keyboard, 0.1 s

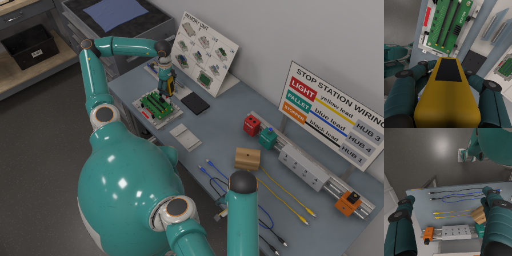R 97 914 331, 0 100 0, -61 0 79, 126, tips 0 -75 146, 12 74 147, -12 74 147. L -152 1021 996, 0 100 -1, 50 0 87, 35, tips 0 27 145, 12 -26 146, -12 -26 146. Base. Camera 1206, -3 80 60, 100 4 0

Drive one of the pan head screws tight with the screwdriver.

L> x15
